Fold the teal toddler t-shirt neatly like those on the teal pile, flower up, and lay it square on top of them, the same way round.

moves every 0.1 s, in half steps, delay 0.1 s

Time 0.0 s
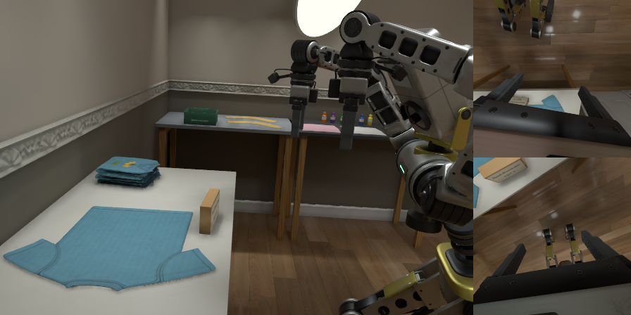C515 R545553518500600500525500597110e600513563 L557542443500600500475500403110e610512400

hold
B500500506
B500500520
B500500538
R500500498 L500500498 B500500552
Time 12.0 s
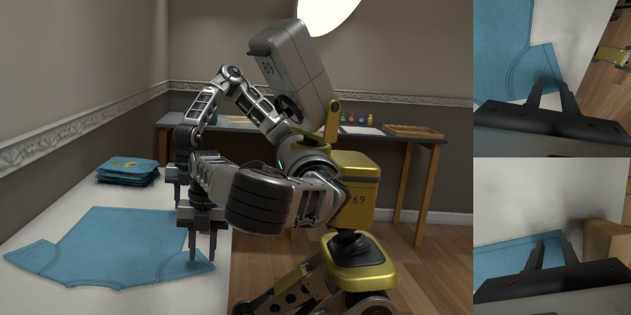C515 R468616514500600500600500499032e493525571 L487616446500600500600500500032e511552378

R502514500 L500514500
R500510500e494512505 L500510500
R500508500e491516509 L500508500
R500508500e491516509 L500508500
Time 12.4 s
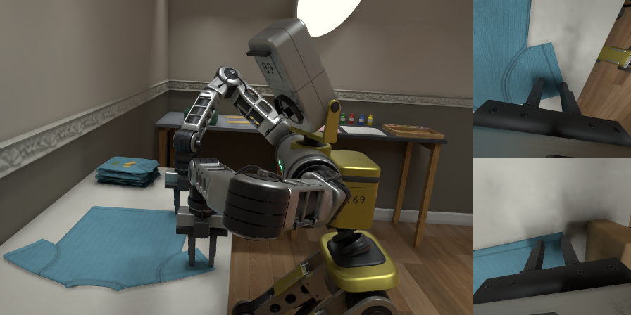C515 R468618514500600500600500499032e492527571 L487618446500600500600500499032e510553378

hold
hold
hold
hold
R498506500500500498494 L498508500500500500494
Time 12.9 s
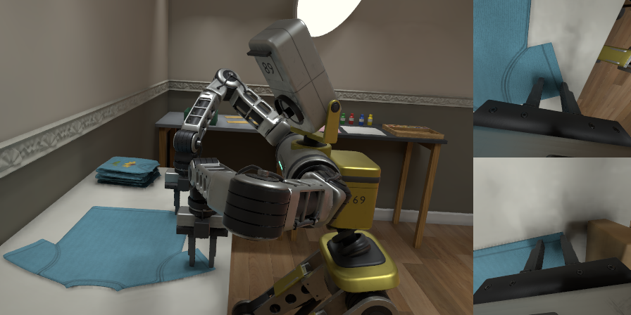C515 R468618514499600500600501499032e491528572 L487618446500600500600500500032e510553378

R496504500500500498490 L496506500500500500490
hold
R498506500500500500497 L496506500500500500496
R496506502 L494506499
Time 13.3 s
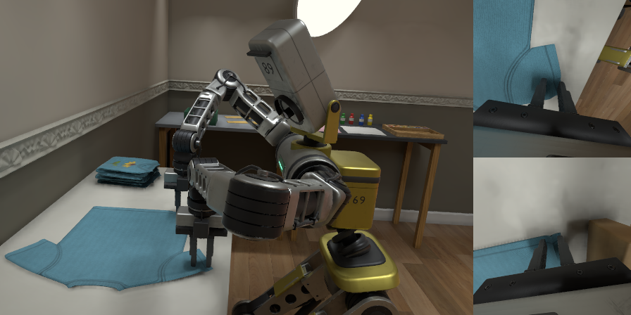C515 R468618514499600500600501499019e491528572 L486618446500600500600500499019e510553379

R496504502500500498495 L494506499500500500495
R494506501 L492506499e498494504
R494506499500500500496 L494506499500500500496
R494504501 L494506499
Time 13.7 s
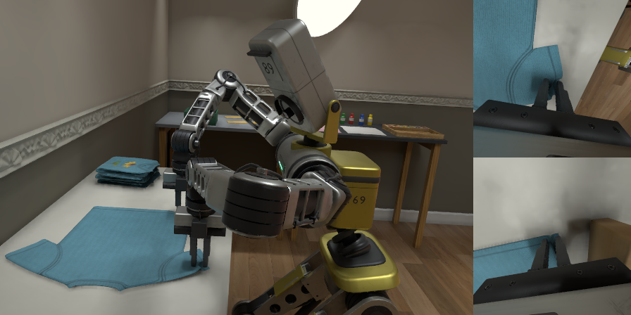C515 R467618514500600500600500499011e491528572 L485618446500600500600500499012e510552379

R494504501500498500496 L494506499500500500495
R492506501 L492506499
R494504499500500498500 L492506499500500500503
hold
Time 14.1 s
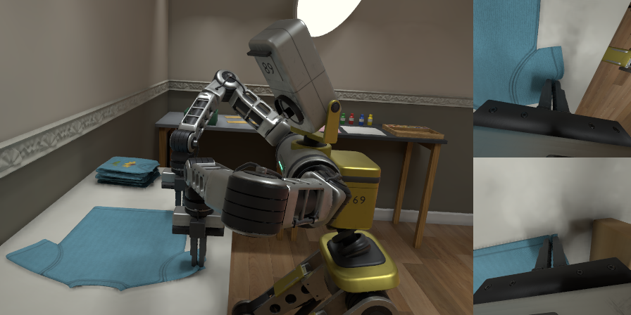C515 R466618514500600500600500499006e491529572 L484618446500600500600500499006e509552379

R496506500
hold
L496506498500500500495
hold
L498506500
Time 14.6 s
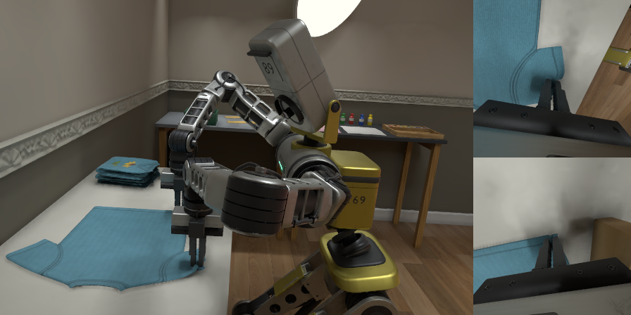C515 R465618514500600500600500499006e490529572 L484618446500600500600500499003e509552379

hold
hold
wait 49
R498498502500500496500 L496486500500500496500
R496490502501500490500 L494466499499500494500
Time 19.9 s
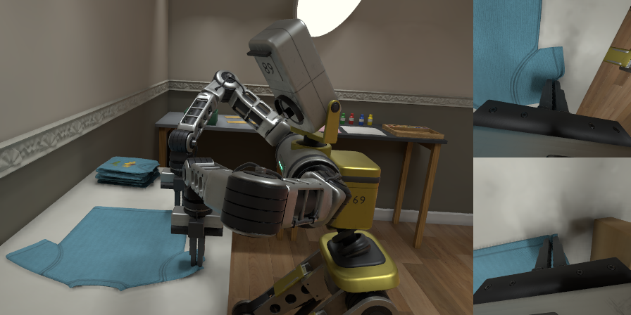C515 R465618514501600500600499499006e490529572 L484618446501600500600499499003e509552379

R496488500499500488500 L490456499499500494500
R498488500499500490500 L484458501501500492500
R496490500499500490500 L478462500501500492500
R494490499499500488500 L474464500499500492500
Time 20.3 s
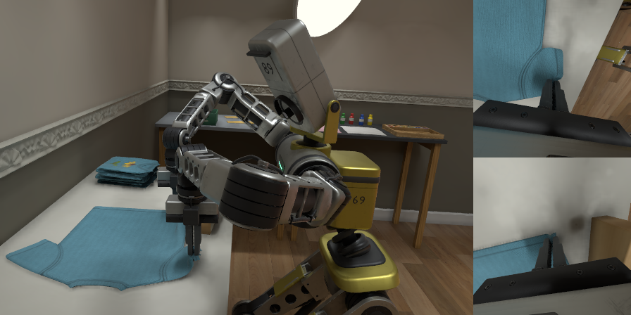C515 R465616514509600500600491499006e489531573 L481609446506600500600494499003e508549381

R492490499501500488500 L470466501499500492500
R492492499501500488500 L466470501501500492500
R490492501499500490500 L462474499501500494500e484484519
R490494501499500490500 L458478500501500494500
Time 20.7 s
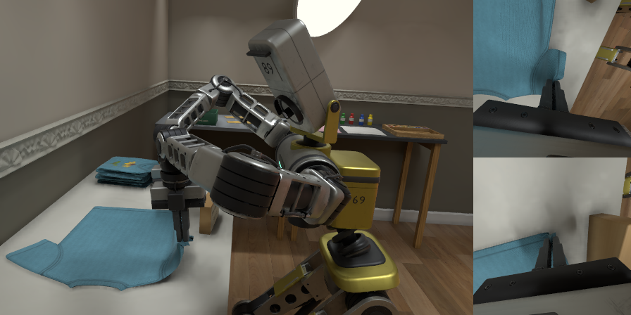C515 R463614514518598500598482499005e487534572 L474602446512599500599488499003e505546385

R490496501501500488500 L456482500499500494500
R488496499501500488500 L454486500499500492500
R488496499499500490500 L452490500501500492500
R488496499499500490500 L450494500501500494500
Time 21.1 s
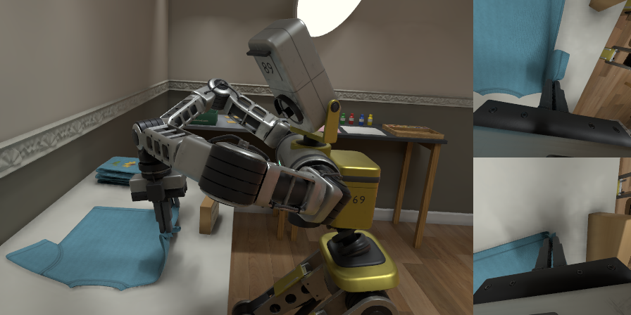C515 R460612514526597500597474499005e485537570 L464598446518598500598482499003e499545391

R488498501501500488500 L450498500499500494500
R488500501501500488500 L450502502499500494500
R488502501501500490500 L452506502501500494500
R488502499499500490500 L454510500501500492500
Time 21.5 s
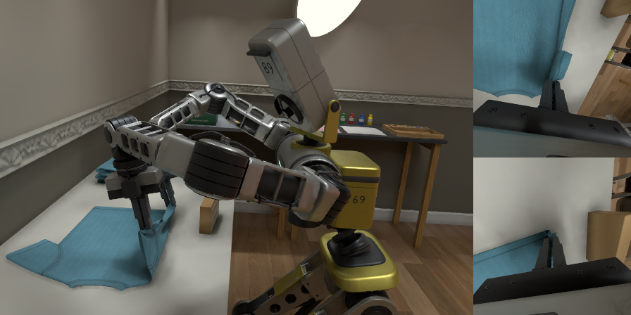C515 R458612514534594500594466499005e482540567 L453597446523597500597477499003e492546398

R490502499499500488500 L456516500501500492500
R490502501501500488500 L458520500499500494500
R490504501501500490500 L460522499499500494500
R492504499499500490500 L464524501501500494500e477512536
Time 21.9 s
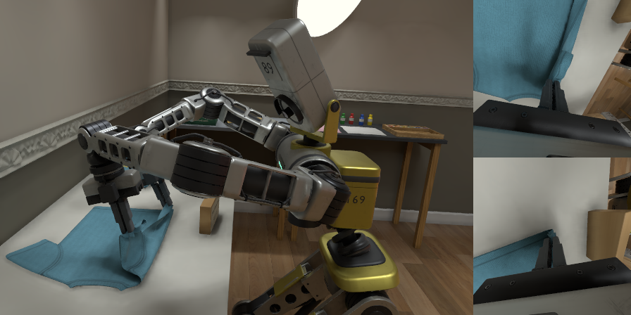C515 R456612514542591500591458499005e480544564 L444601446529596500596471500003e486549406

R492506499499500488500 L468528501501500494500
R494506499501500488500 L472532500499500494500
R494506499501500490500 L478534498499500492500
R496506500501500490500 L482536498501500492500
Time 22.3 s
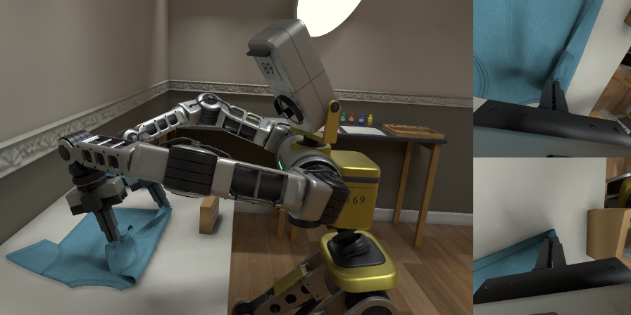C515 R454613514550587499587450499005e478549561 L437607446534594500594466500003e481554413

R498506502499500490500 L488536501501500494500
R498506500499500490500 L494534501499500494500
L498520500
R500502500 L498508500
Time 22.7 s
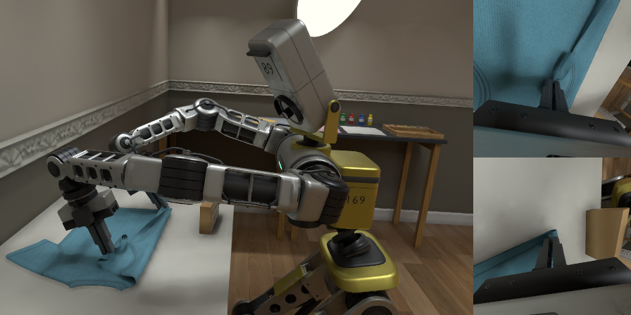C515 R453615514556583499583444499005e477552559 L435615446539592499592461500003e479558417

R500500502500500500500
hold
hold
hold
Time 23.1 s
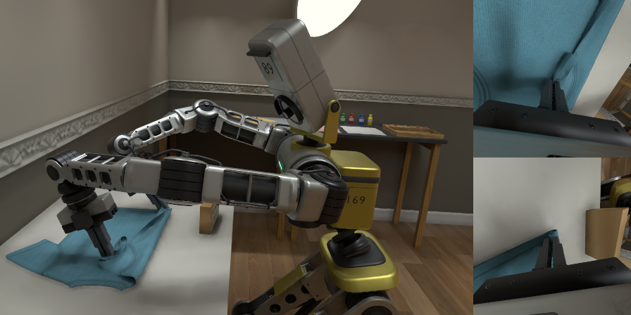C515 R453615514556583499583444499005e477552559 L434615446539592499592461500003e479558417

hold
R500500500500500500511 L500500500500500500513
R498498500500500500523 L498498500500500500525
R494496499501500508500 L494498499502500504500
R492496499500500518504 L492498499501500508504
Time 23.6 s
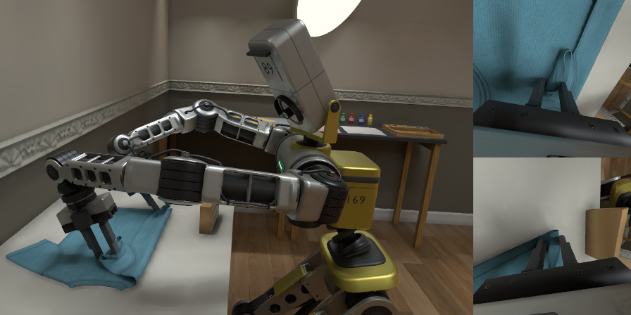C515 R453614514554584499584446499028e477551559 L434615446538593500593462499028e479558417

R488496499500500524500e513464513 L490496499501500512500
R484498501500500524500 L486496503501502516500
R482498500500500526500 L482498500499500516500
R484500501500500524500 L482498500499500514500
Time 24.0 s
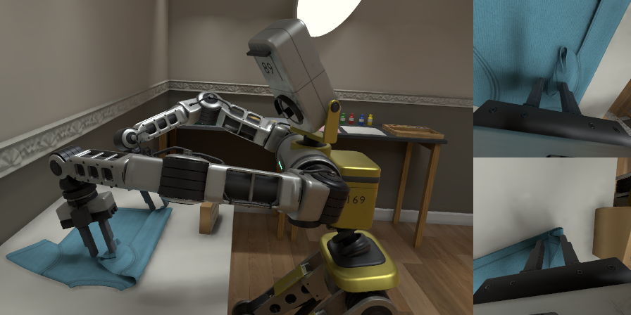C515 R449614514535593499593465499032e479545562 L430614446527596500596473499032e480556414

R490500499501500516500
L496500500502500504500
hold
L500500500500500500500
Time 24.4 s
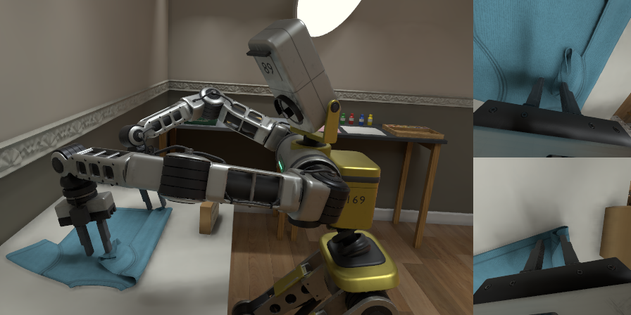C515 R448614514531595500595469499032e480543563 L429614446524597500597476499032e481556413

R498500502
R490500501499500506500 L492500499499500506500
R482500500501500514500 L480498500499500510500
R476498500500500518500 L474496500501500512500
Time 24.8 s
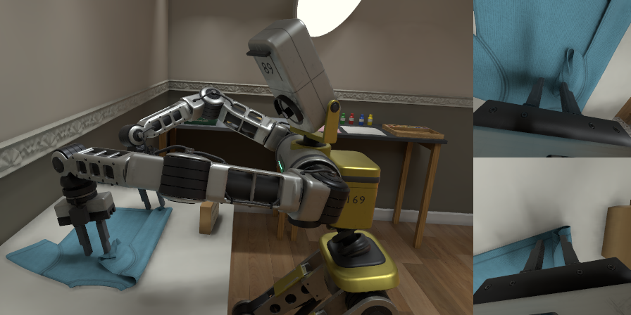C515 R446614514526596500596474499032e481542564 L427614446520598500598480499032e481555414

R472498500500500520500 L474496500501500514500
R468494501500500520500 L474494500499500514500
R466492501500500518500 L474492500499500514500
R464488501501500516500 L472488502501500514500
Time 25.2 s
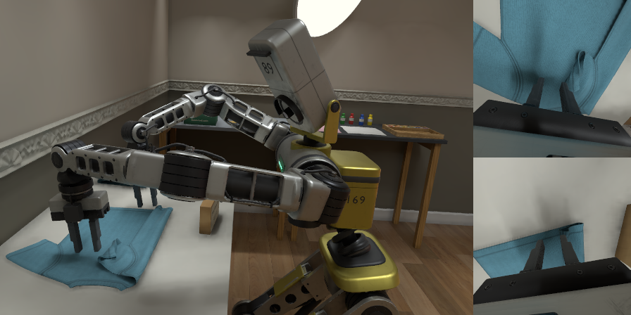C515 R439613514512599500599488499032e482540564 L422612447510600500600490499032e481555414

R462484499501500516500 L472484500501500512500
R462478499499500516500 L474480500499500512500
R464478501499500512500 L478480500499500510500
R478484500499500508500 L488486501501500506500
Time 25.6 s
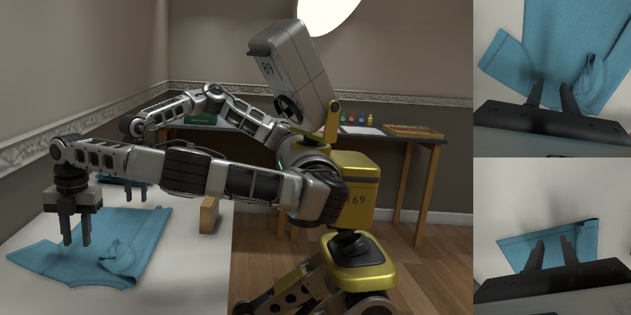C515 R431608514501600500600499499032e482539562 L416608446501600500600499499032e481553415

hold
R500500500 L500500500
hold
L504500500500500500488
L532498499
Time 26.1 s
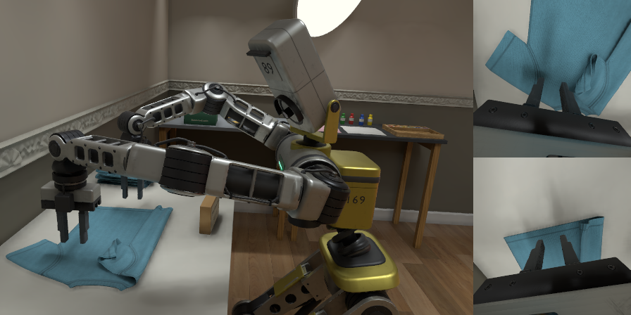C515 R430608514500600500600500499032e482538562 L416608447500600500600500499024e481553415

L562496499500500500488e531476444
L582498499
L588504500
L586512499
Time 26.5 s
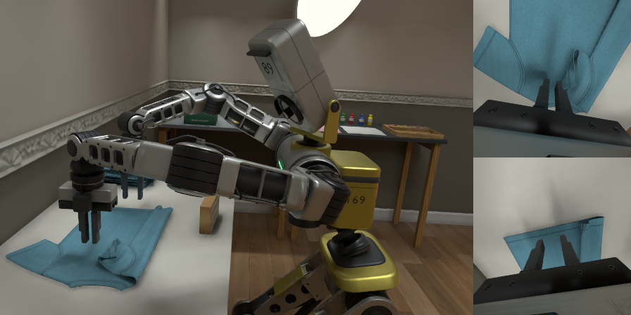C515 R430608514500600500600500499032e482538563 L432608446500600500600500499012e489548402

L578520499
L556526499
L534528499
L518528500
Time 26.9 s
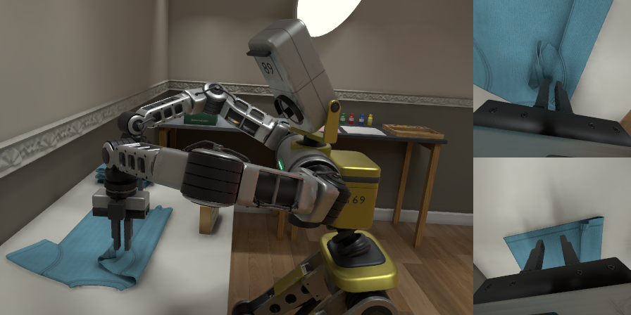C515 R430608514500600500600500499032e482538563 L444612446499600500600501499012e494550394

L506522501
L490512501
L476504500
L470502499
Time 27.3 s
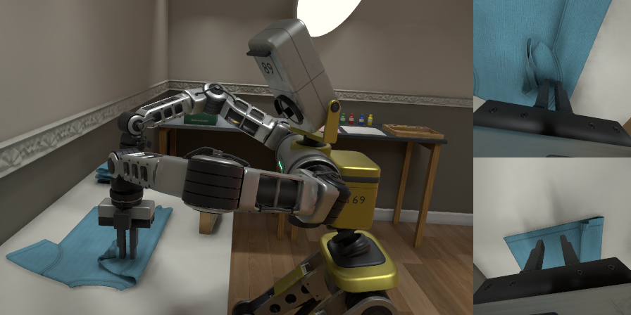C515 R430608514500600500600500499032e482538563 L444616446500600500600500499012e493551395

L468500499e486496519
L468500501
L468498499
L468500497
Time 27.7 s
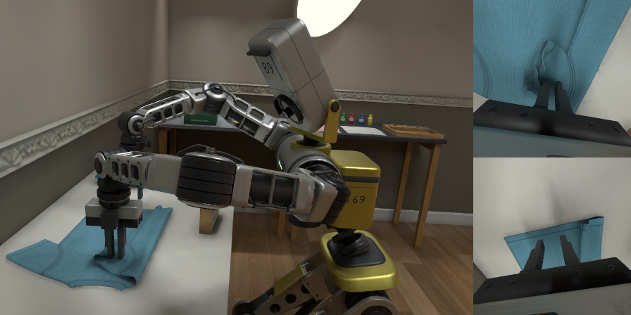C515 R430608514500600500600500499032e482538562 L437616446500600500600500499012e490551399

L468500497
L468500499
L468500499
L468500497
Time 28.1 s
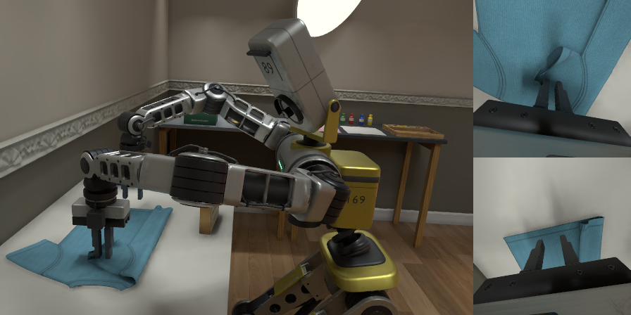C515 R430608514500600500600500499032e482538562 L430616446500600500600500499012e487552403

L468502497
L468500499
L468496501500500500508
L468486501
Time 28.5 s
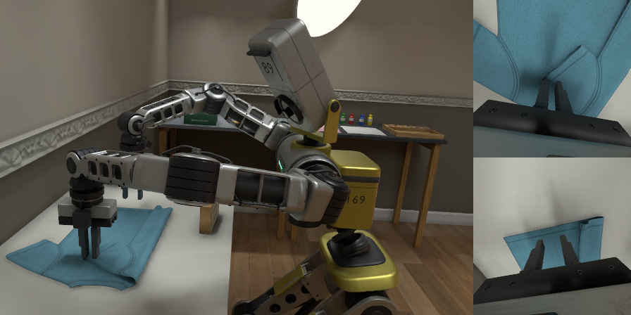C515 R430608514500600500600500499032e482538562 L423616445500600500600500499012e483554408

L466476503500500502512
L463464505
L465462505
L480476504
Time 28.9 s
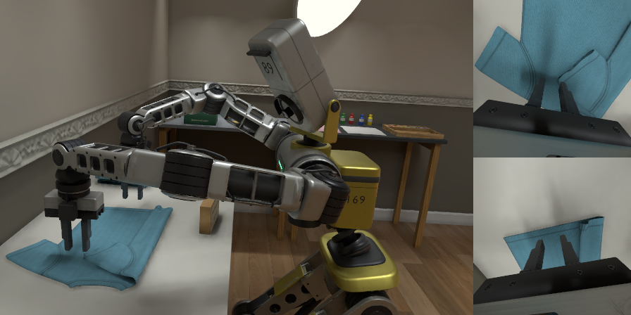C515 R430608514500600500600500499032e482538562 L415610446500600500600500499028e480553416

L492492501
hold
hold
B501500500
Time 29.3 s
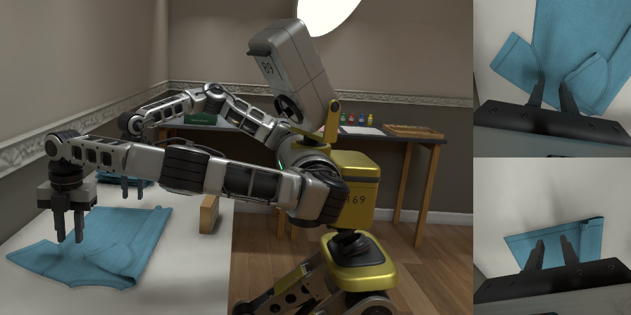C515 R430608514500600500600500499032e482538562 L413608447500600500600500499028e480553418

B510500500
B525500500
B538500500
B543500500
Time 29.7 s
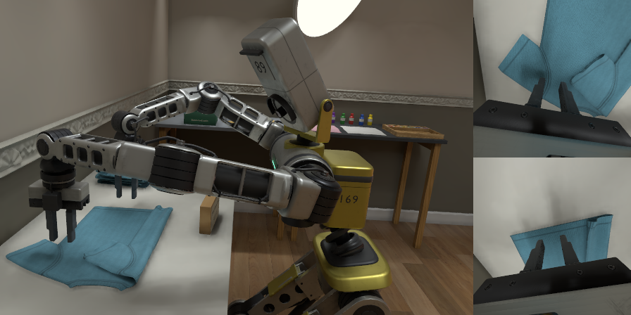C515 R418608514500600500600500499032e473538562 L402608446500600500600500499028e470553417

B539500500
B525500500
hold
hold
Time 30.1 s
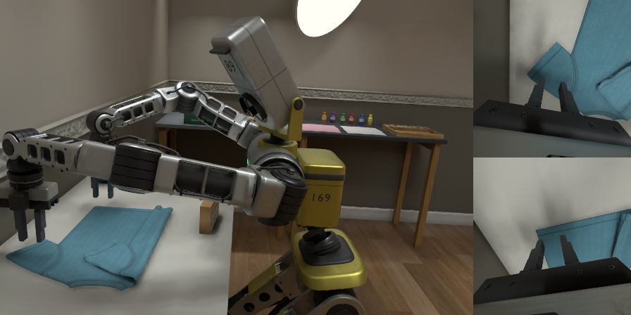C515 R409608514500600500600500499032e461538562 L392608446500600500600500499028e459553417

hold
hold
hold
hold
R490506501500500500497 L484506501
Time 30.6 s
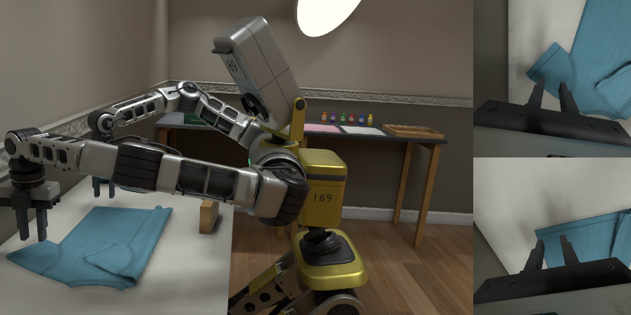C515 R410608514500600500600500499032e462538562 L393608446500600500600500499028e459553417

R482514502500500500497 L468514499
R482524504 L466524501
R484530503 L472528500
R490530501 L480530500
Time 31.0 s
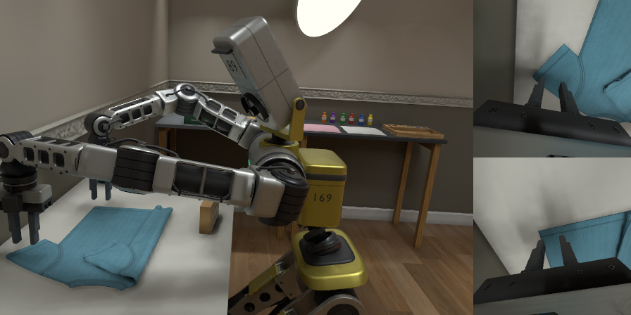C515 R407611515500600500600500499029e460542561 L387611446500600500600500499028e456559427

R494528501 L488528499
R498522500 L494522499
R500518500 L498518500
R500514500 L500514500
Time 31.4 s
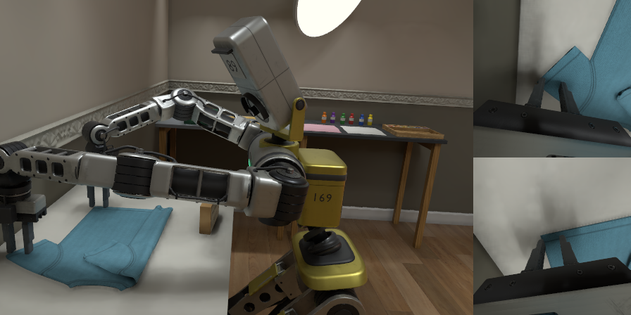C515 R405617515500600500600500499029e459545560 L385617446500600500600500499028e455562429

R500510500 L500510500
L500506500
hold
R502506500 L502506500
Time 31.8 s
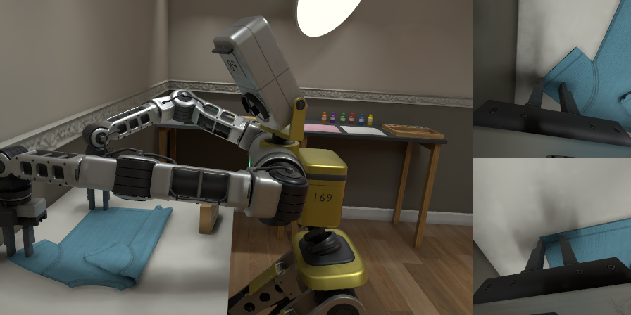C515 R405618515500600500600500499029e458545560 L385618446499600500600501499028e455562429

R504506500500500500495 L504506500500500498497
hold
R504504500500500500496 L506506499500500500491
L506506499
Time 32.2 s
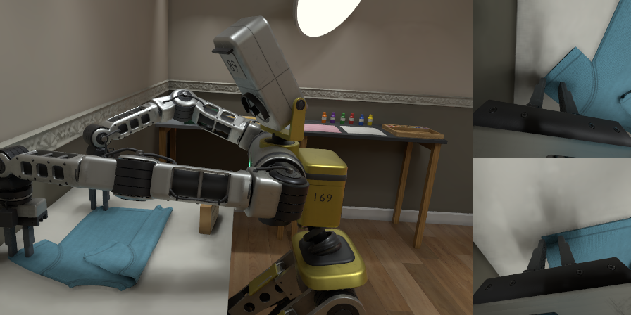C515 R406618515500600500600500499021e459545561 L386618447499600500600501499019e455562427

R504506500500500500496 L506506499498500498497
R506506501
R504506500500500500496 L504506500500500498497
R506506499 L508506501
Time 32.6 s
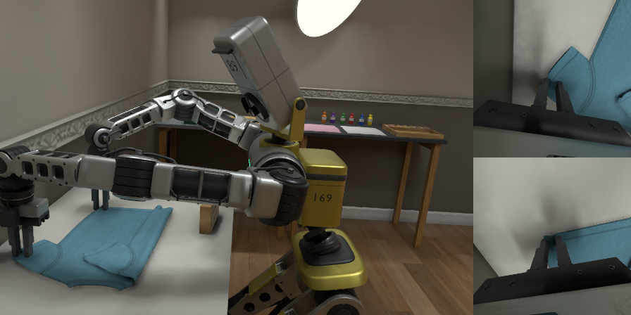C515 R407618515499600500600501499013e459544561 L387618446500600500600500499013e456561426

R508506501 L510506499
hold
R504506500
hold
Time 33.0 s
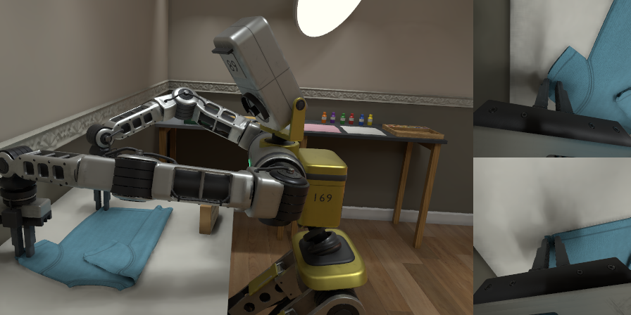C515 R408618515499600499600501499012e459544562 L387618446500600500600500499013e456561424

R502506500500498498494 L502506500500500500493
R504506500500498498494 L502506500500500500493
R504506500500500498494
L502506498500500498504
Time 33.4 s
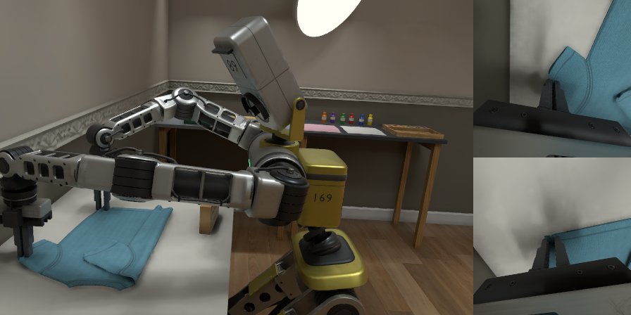C515 R408618515500600499600500499012e459544562 L388618447499600500600501499004e456560423

hold
hold
L502506500498498498495
hold
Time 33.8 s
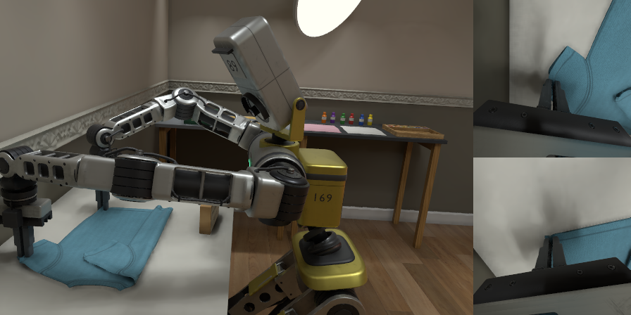C515 R408618515500600499600500499005e459544562 L388618447500600500600500499002e456560423

hold
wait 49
R500498500501500506500 L502484498500500504500
R502490500501500512500 L506464499501500508500
R504486500501500514500 L512454499501500510500
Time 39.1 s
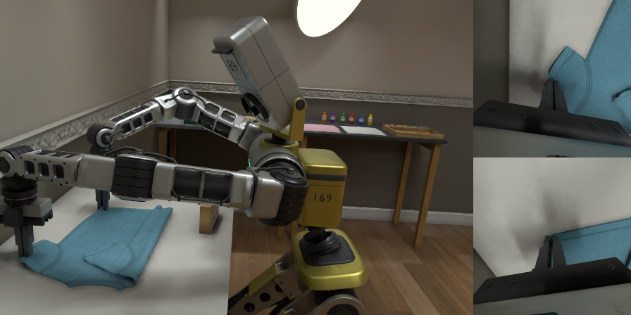C515 R408618515497600500600503499005e460542563 L388616446498600500600502499002e458558420

R504486500501500512500 L516456501501500508500
R504488500499500512500 L520460500499500508500
R506490501499500514500 L526462500499500508500
R508490501501500514500e511486517 L532466501501500508500
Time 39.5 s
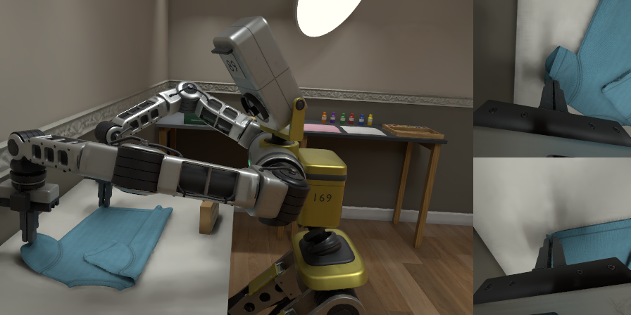C515 R410615515486599500599514499005e463537566 L393605446490599500599510499002e462551412

R510490499501500512500e509490517 L536468499501500508500
R510490499499500512500e511486513 L538472499499500510500
R512492501499500512500e513484511 L542476500499500510500
R512494501501500514500e511486511 L546480500501500508500
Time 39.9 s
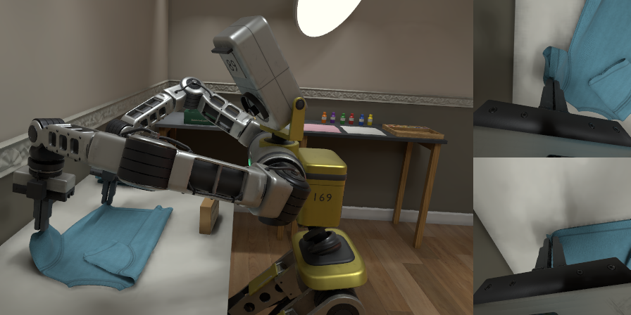C515 R412613515476597500597524499005e465534569 L401599446482598500598518499002e468546403

R512496499501500514500e509492513 L546484500501500508500
R512496499501500512500e509494513 L548488500499500508500
R512496501501500512500e509494513 L550492500499500508500
R514496499499500514500 L550496500501500508500
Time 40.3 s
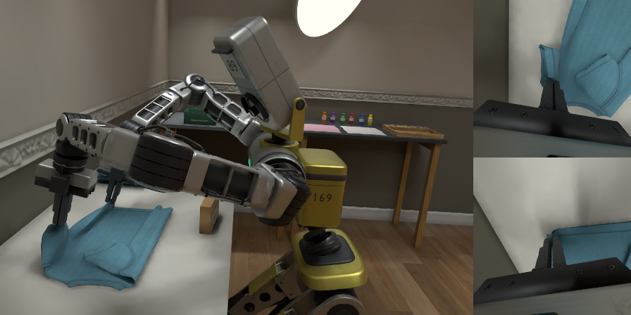C515 R414612515468595501595532499005e467533572 L411596446477597500597523499002e476544394

R514498499499500512500 L550500500501500508500e533492469
R512500501501500512500 L550506500499500508500e533494471
R512502501501500512500e505498506 L550510500499500508500e529500470
R512502499501500512500e501504510 L546514500501500510500e526506474
